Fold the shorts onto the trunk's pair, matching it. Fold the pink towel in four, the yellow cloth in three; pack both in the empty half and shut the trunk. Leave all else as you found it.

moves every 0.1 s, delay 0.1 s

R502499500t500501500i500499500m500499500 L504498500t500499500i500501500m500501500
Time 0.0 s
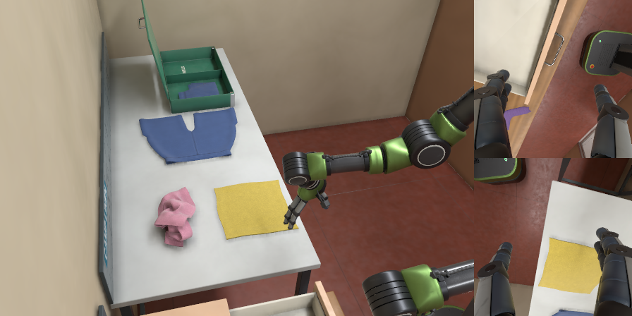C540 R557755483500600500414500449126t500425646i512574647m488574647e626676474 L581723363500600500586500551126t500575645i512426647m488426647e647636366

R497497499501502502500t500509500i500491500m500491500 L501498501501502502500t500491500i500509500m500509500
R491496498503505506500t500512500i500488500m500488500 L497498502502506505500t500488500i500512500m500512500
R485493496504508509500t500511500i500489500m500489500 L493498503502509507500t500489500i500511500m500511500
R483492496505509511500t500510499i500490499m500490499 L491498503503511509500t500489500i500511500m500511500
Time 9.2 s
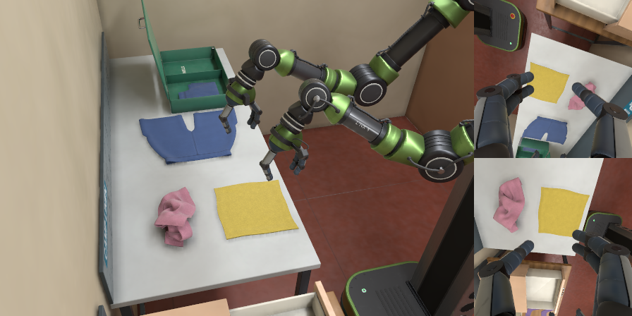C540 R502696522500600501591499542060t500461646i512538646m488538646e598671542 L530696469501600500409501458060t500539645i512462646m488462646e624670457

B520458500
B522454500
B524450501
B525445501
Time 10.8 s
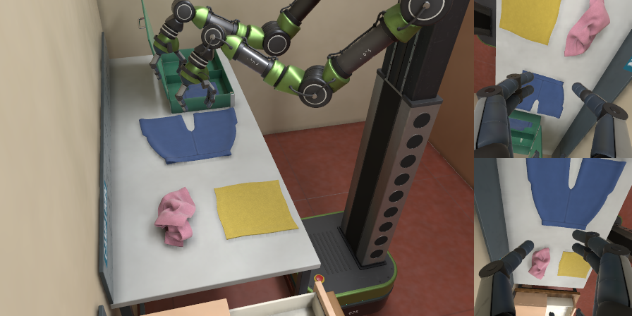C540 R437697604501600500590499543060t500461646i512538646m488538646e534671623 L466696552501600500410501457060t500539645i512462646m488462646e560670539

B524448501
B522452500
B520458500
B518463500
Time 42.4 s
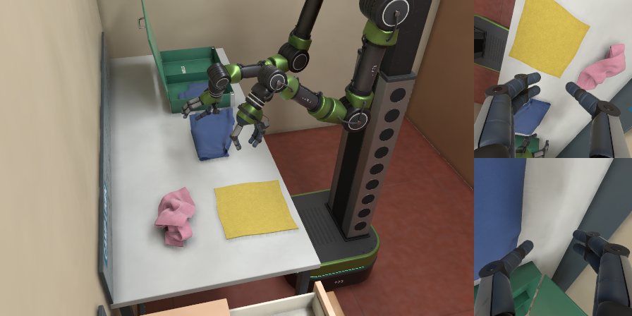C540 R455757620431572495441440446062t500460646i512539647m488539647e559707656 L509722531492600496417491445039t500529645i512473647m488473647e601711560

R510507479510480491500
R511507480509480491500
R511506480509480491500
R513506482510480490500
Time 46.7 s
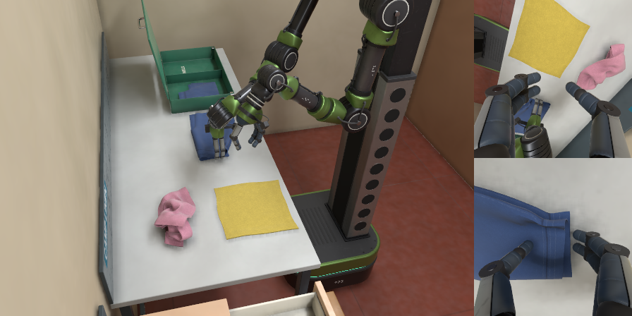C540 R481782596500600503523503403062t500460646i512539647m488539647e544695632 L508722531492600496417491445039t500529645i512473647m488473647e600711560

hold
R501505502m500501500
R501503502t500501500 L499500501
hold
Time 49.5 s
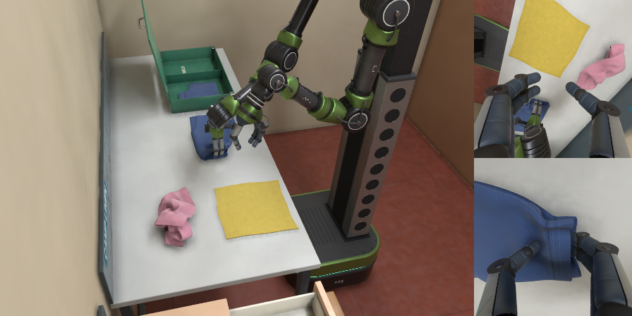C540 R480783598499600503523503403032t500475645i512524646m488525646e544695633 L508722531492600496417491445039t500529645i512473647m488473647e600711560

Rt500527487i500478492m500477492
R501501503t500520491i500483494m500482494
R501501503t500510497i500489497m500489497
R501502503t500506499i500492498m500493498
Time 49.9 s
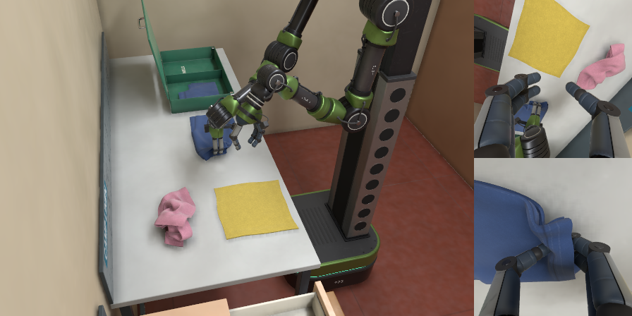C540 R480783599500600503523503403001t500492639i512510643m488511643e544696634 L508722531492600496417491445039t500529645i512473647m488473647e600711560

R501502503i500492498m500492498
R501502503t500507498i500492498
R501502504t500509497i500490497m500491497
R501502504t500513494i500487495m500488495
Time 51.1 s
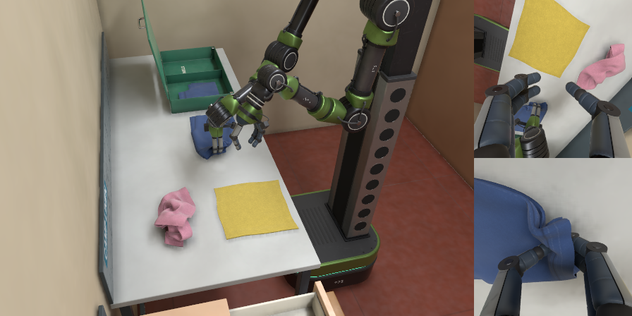C540 R480784601500600503523503403000t500494640i512509644m488509643e544696635 L508722531492600496417491445039t500529645i512473647m488473647e600711560

hold
R501502503
hold
R501503503
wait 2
R502499503500499500500
R502494503
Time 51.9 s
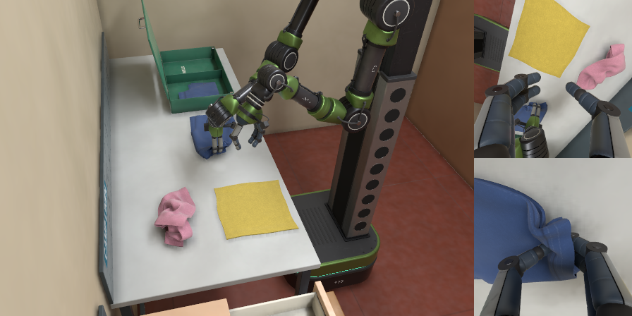C540 R480784601500600503523503403000t500494640i512509644m488509643e544696635 L508722531492600496417491445039t500529645i512473647m488473647e600711560

R501489503499497500500
R500483502499497500500i500481491
R500479502499496500500
R501477502499496500500
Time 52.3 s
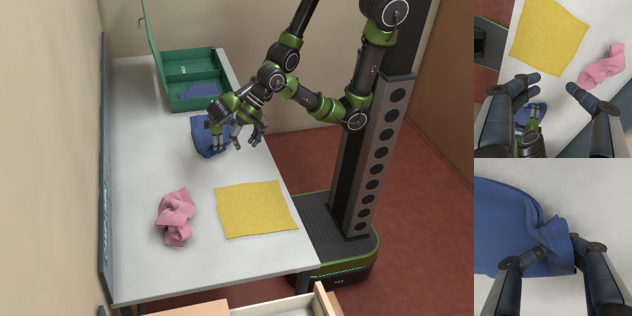C540 R480781602500600502526502403000t500494640i512509644m488509644e547698637 L508722531492600496417491445039t500529645i512473647m488473647e600711560

R501476502499496500500t500520489
R500476502499496500500
R500477502499496500500
R500479502499496499500i500480490m500481491
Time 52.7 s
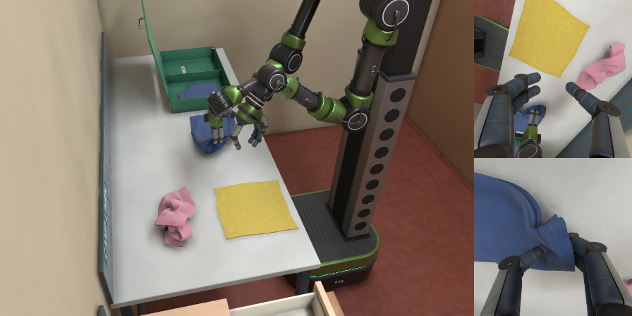C540 R480772602500600501531501405000t500494640i512509644m488509644e550700640 L508722531492600496417491445039t500529645i512473647m488473647e600711560

R501482502
R501485502500497500500t500520488
hold
R501495500500499500500
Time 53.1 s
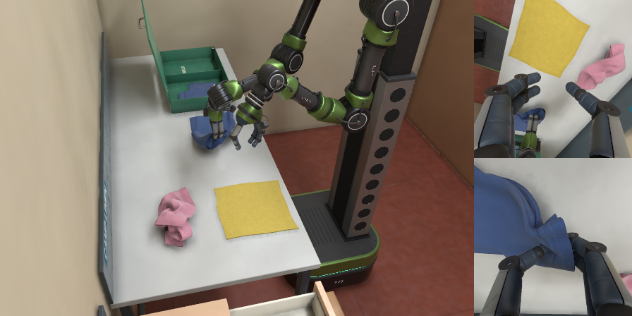C540 R480766603500600500535500406000t500494640i512509644m488509644e551702642 L508722531492600496417491445039t500529645i512473647m488473647e600711560

hold
hold
hold
R501499501
R501497502
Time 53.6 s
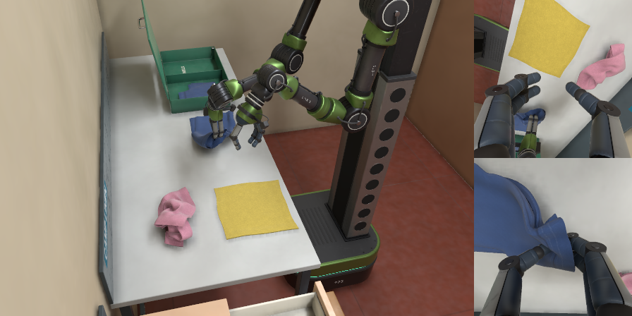C540 R480766602500600500535500406000t500494640i512509644m488509644e551702642 L508722531492600496417491445039t500529645i512473647m488473647e600711560

R500493504500498500500
R499488506500496500500
R499484508500494500500
R499482509500494500500
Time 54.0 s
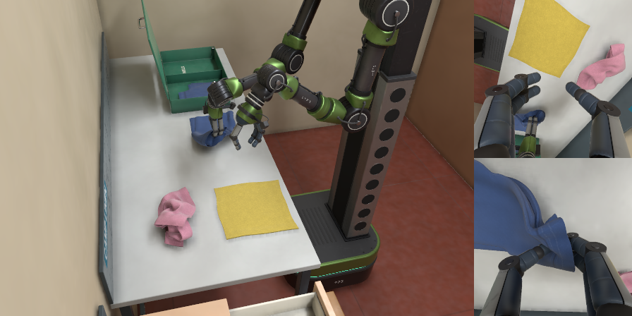C540 R479764603501600500537500407000t500494640i512509644m488509644e552702643 L508722531492600496417491445039t500529645i512473647m488473647e600711560

R499481509500494500500
R498480509500494500500
R498478509500493501500
R498477509500493501500
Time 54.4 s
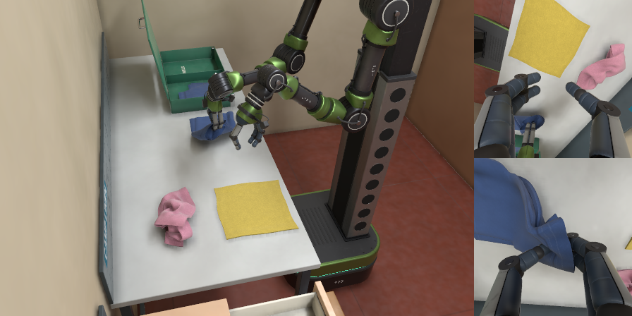C540 R479758606501600500543500410000t500494640i512509644m488509644e553703645 L508722531492600496417491445039t500529645i512473647m488473647e600711560

R498476509500493500500
R498475509500493500500
R498474508500492500500
R498473508500490500500
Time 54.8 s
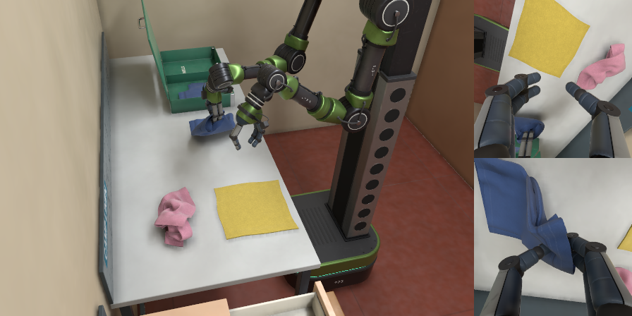C540 R478749609500600500551500414000t500494640i512509644m488509644e554704647 L508722531492600496417491445039t500529645i512473647m488473647e600711560

R498472508500488500500
R497471508500486500500
R497469508500485500500
R497468508500485500500m500481491
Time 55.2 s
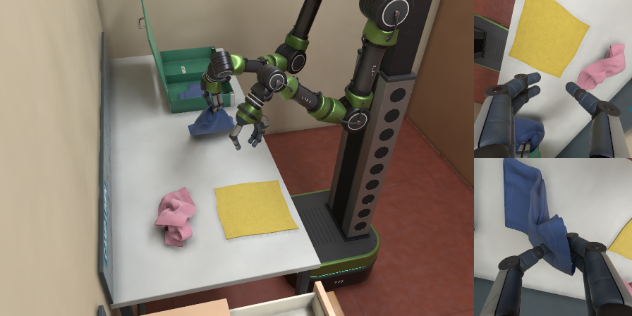C540 R477740612500600500563500422000t500494640i512509644m488509644e555705648 L508722531492600496417491445039t500529645i512473647m488473647e600711560

R497467507500484500500
R496467507500484500500
R496467506500484500500
R497467504500484500500
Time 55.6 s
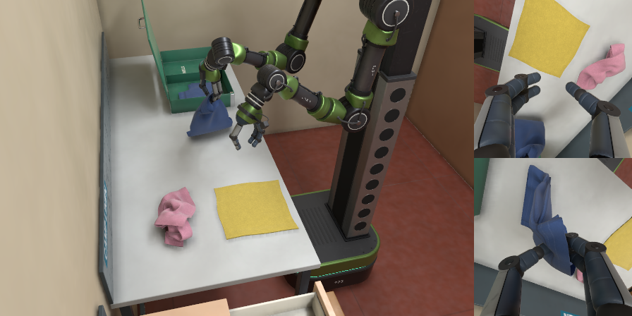C540 R475729614500600500576500435000t500494640i512508644m488509644e554705649 L508722531492600496417491445039t500529645i512473647m488473647e600711560

R498467502500484500500
R498467500500483501500
R498468498500483501500
R498468496500483500500
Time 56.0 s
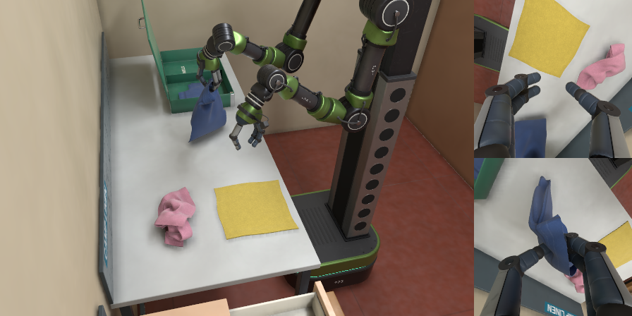C540 R474718614500600500587500451000t500494640i512508644m488508644e552704648 L508722531492600496417491445039t500529645i512473647m488473647e600711560

R499469495500483500500
R499469494500483500500
R500470493500483500500
R500472492500483500500
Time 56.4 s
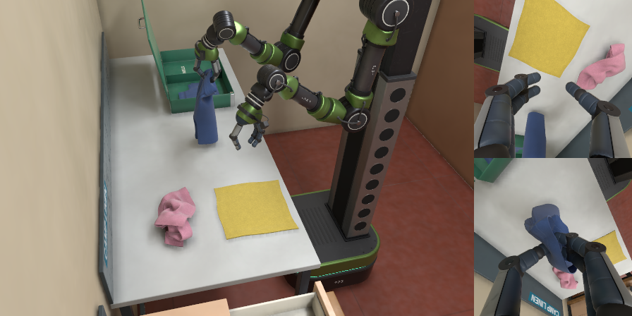C540 R473708612500600500595500470000t500494640i512508644m488508644e549702647 L508722531492600496417491445039t500529645i512473647m488473647e600711560

R500473492500483500500
R500475493500484500500
R500477493500485500500
R500479494499486500500
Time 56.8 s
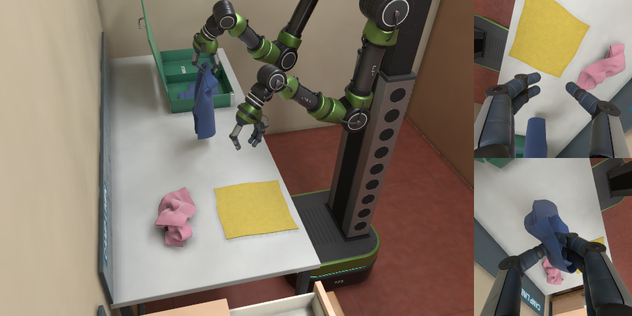C540 R473699610500600500599500488000t500494640i512508644m488508644e545700644 L508722531492600496417491445039t500529645i512473647m488473647e600711560

R500481494499487500500
R500482494500488500500
R501483494500488500500
R501484494500488500500
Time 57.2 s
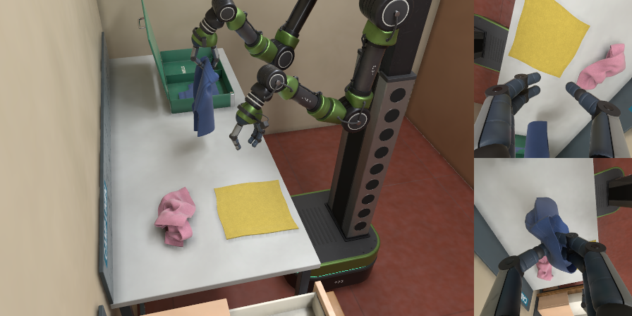C540 R472693607500600500600500504000t500494640i512508644m488508644e542698642 L508722531492600496417491445039t500529645i512473647m488473647e600711560

R501485494499489500500
R501487494500489500500
R501488495500490500500
R501490495500491500500
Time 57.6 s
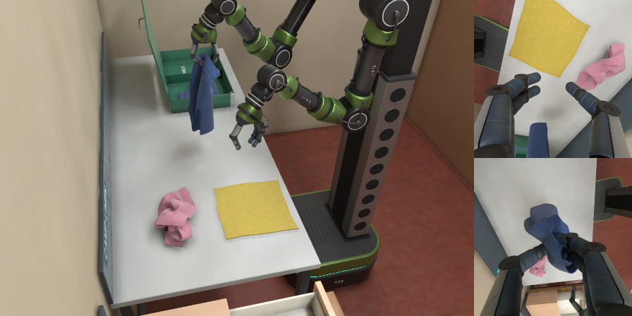C540 R472688605500600500599500517000t500494640i512508644m488508644e539696641 L508722531492600496417491445039t500529645i512473647m488473647e600711560

hold
R501496499
hold
hold
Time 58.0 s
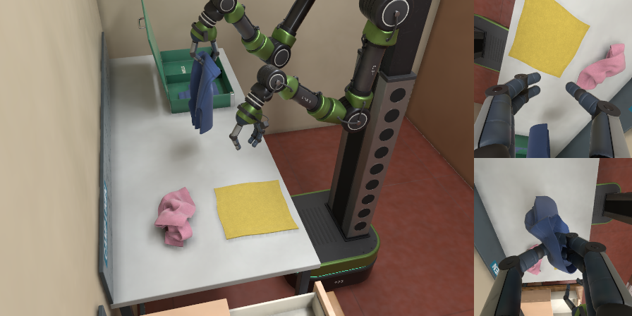C540 R472687604500600500597499523000t500494640i512508644m488508644e538694640 L508722531492600496417491445039t500529645i512473647m488473647e600711560

hold
hold
hold
hold
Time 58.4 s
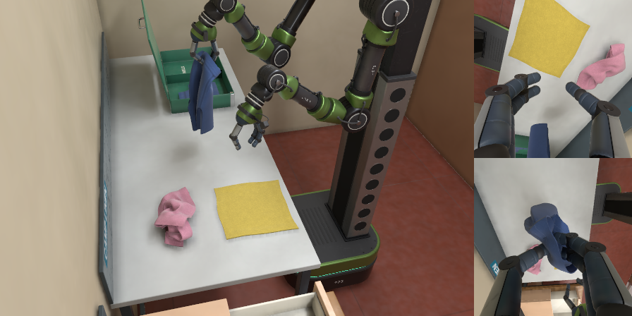C540 R472686604501600500597499523000t500494640i512508644m488508644e538694640 L508722531492600496417491445039t500529645i512473647m488473647e600711560

hold
hold
hold
hold
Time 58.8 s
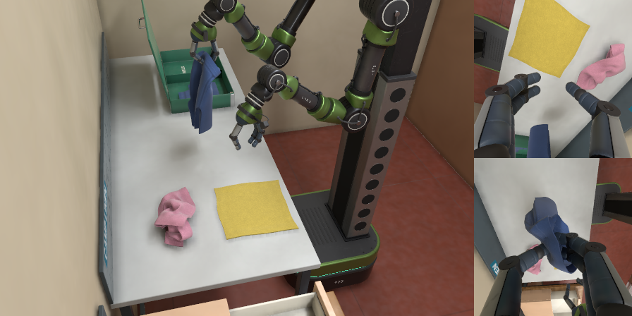C540 R472686604500600500597499523000t500494640i512508644m488508644e538694640 L508722531492600496417491445039t500529645i512473647m488473647e600711560

hold
hold
hold
hold
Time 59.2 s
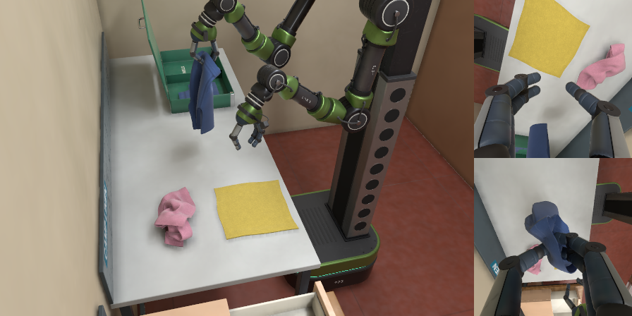C540 R472686604500600500597499523000t500494640i512508644m488508644e538694640 L508722531492600496417491445039t500529645i512473647m488473647e600711560

hold
hold
hold
hold
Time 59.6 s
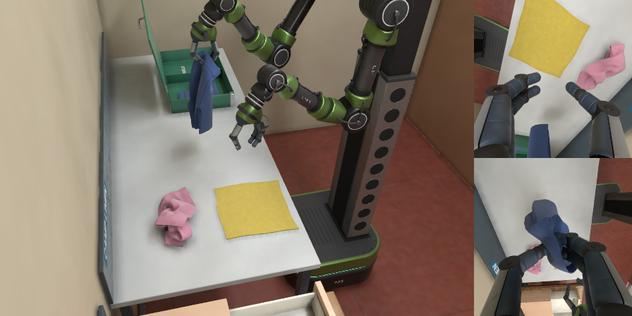C540 R472686604500600500597499523000t500494640i512508644m488508644e538694640 L508722531492600496417491445039t500529645i512473647m488473647e600711560

hold
hold
hold
hold
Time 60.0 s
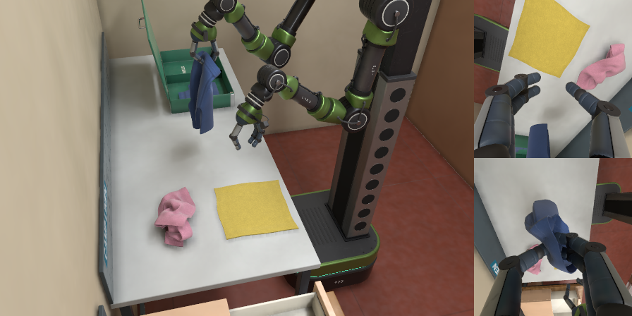C540 R472686604500600500597499523000t500494640i512508644m488508644e538694640 L508722531492600496417491445039t500529645i512473647m488473647e600711560

hold
hold
hold
hold
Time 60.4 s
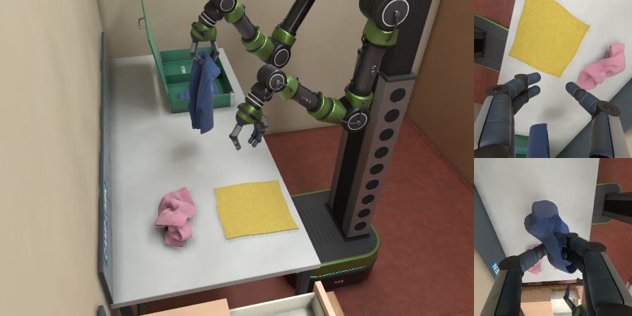C540 R472686604500600500597499523000t500494640i512508644m488508644e538694640 L508722531492600496417491445039t500529645i512473647m488473647e600711560

hold
hold
hold
hold
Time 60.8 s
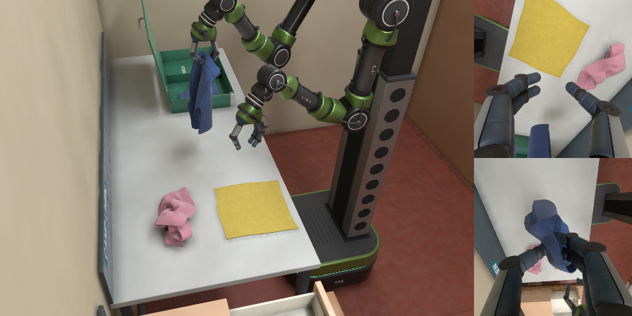C540 R472686604500600500597499523000t500494640i512508644m488508644e538694640 L508722531492600496417491445039t500529645i512473647m488473647e600711560

hold
hold
hold
hold
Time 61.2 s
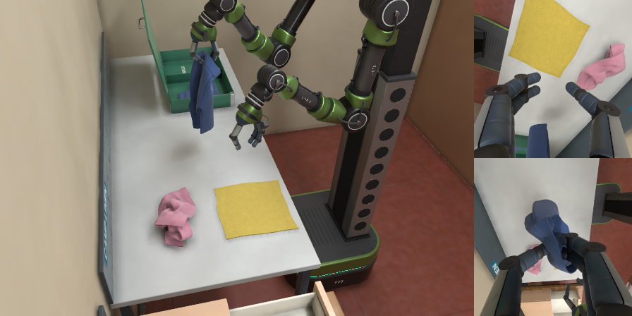C540 R472686604500600500597499523000t500494640i512508644m488508644e538694640 L508722531492600496417491445039t500529645i512473647m488473647e600711560

hold
hold
hold
hold
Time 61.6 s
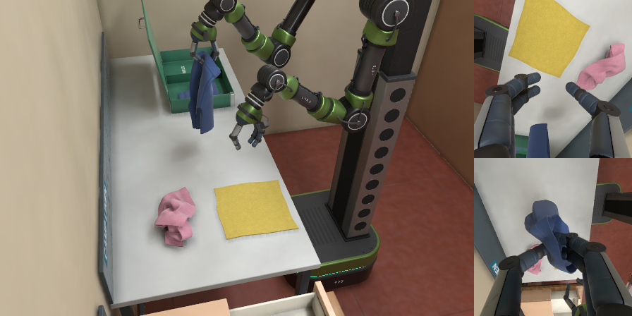C540 R472686604500600500597499523000t500494640i512508644m488508644e538694640 L508722531492600496417491445039t500529645i512473647m488473647e600711560

hold
hold
hold
hold
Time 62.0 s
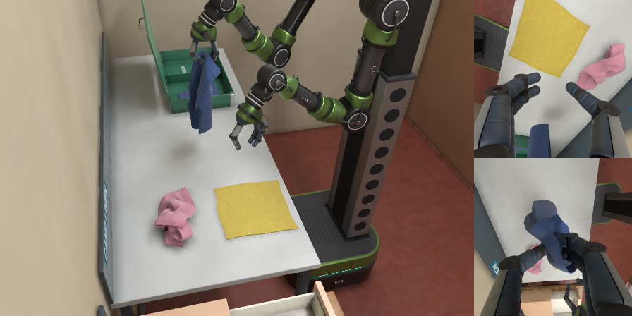C540 R472686604500600500597499523000t500494640i512508644m488508644e538694640 L508722531492600496417491445039t500529645i512473647m488473647e600711560

hold
hold
hold
hold
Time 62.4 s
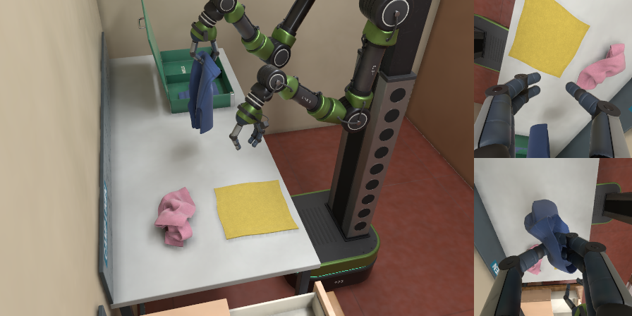C540 R472686604500600500597499523000t500494640i512508644m488508644e538694640 L508722531492600496417491445039t500529645i512473647m488473647e600711560

hold
hold
hold
R500496501
R499492500
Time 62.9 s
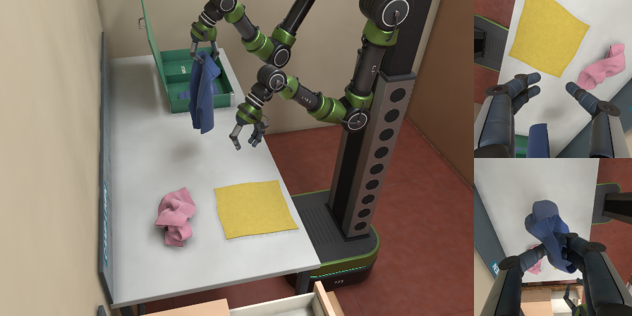C540 R472686604500600500597499523000t500494640i512508644m488508644e538694640 L508722531492600496417491445039t500529645i512473647m488473647e600711560

R498488500
R497485500500501500500
R497486501
R498487501
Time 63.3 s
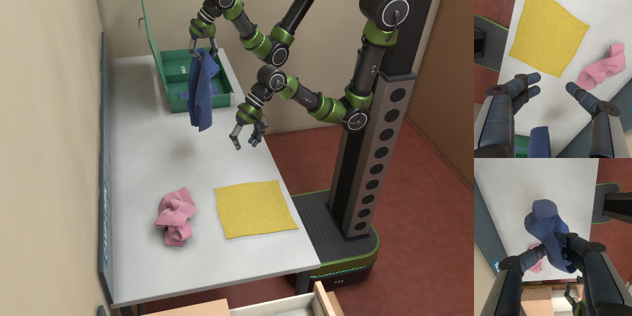C540 R471683604500600500597500523000t500494640i512508644m488508644e536693638 L508722531492600496417491445039t500529645i512473647m488473647e600711560

R499491501
hold
hold
hold
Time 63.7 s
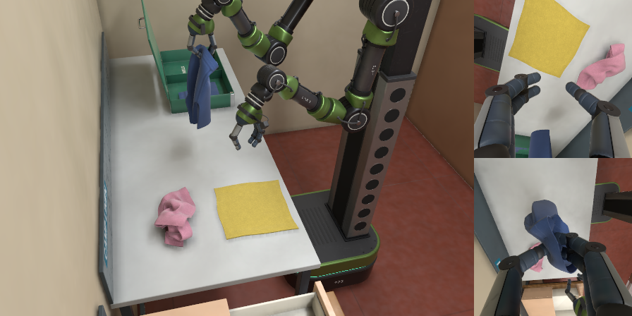C540 R470680604501600500598499522000t500494640i512508644m488508644e534691637 L508722531492600496417491445039t500529645i512473647m488473647e600711560

hold
B500499500
B500494500
B500485500
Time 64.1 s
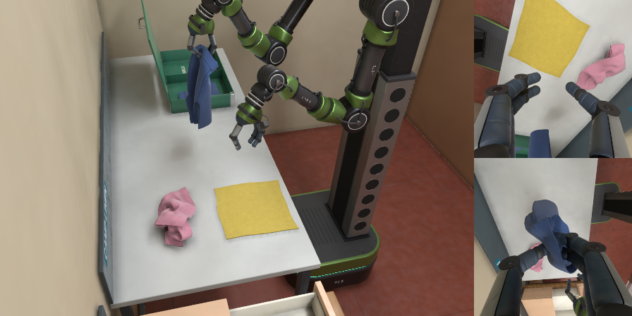C540 R470680604501600500598499522000t500494640i512508644m488508644e533691637 L508722531492600496417491445039t500529645i512473647m488473647e600711560

B500474500
B500464500
B500456499
B500448499
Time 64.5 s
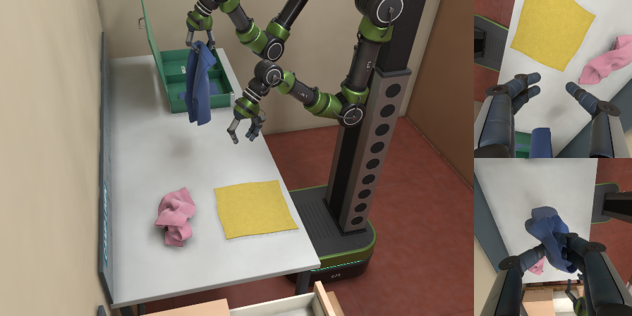C540 R468680614501600500598499522000t500494640i512508644m488508644e531691647 L506722542492600496417491445039t500529645i512473647m488473647e598711569

B500442499
B500436500
B500432499
B500429499
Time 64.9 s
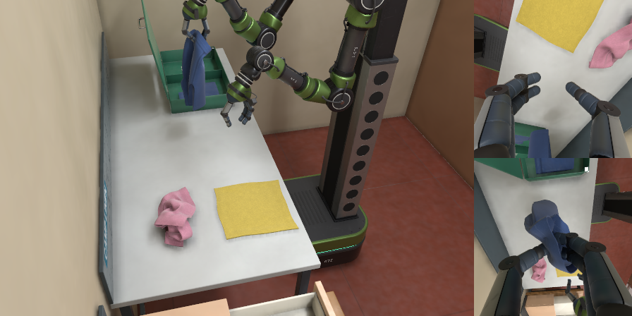C540 R462680639501600500598499522000t500494640i512508644m488508644e526691669 L500722566492600496417491446039t500529645i512473647m488473647e592711592

B500429499
B500429500
B500430499
B500433499
